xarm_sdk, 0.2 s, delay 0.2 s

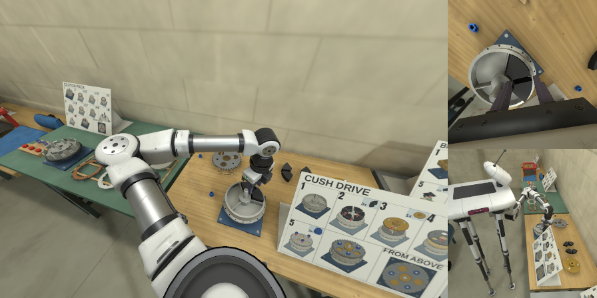R 576 -111 973, 0 1 -100, 67 -75 0, 45. Base. Camera 255 0 1466, 73 1 -68, 1 -100 0
arm.set_servo_cartesian([575.6, -110.7, 972.5, -180.0, -0.4, 41.8])
arm.set_gripper_position(345)
base.move(0.0, 0.0, 0.0)

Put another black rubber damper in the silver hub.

arm.set_servo_cartesian([599.7, -138.1, 1025.0, -185.9, -4.4, 34.7])
arm.set_gripper_position(342)
base.move(-0.1, 0.2, 0.0)
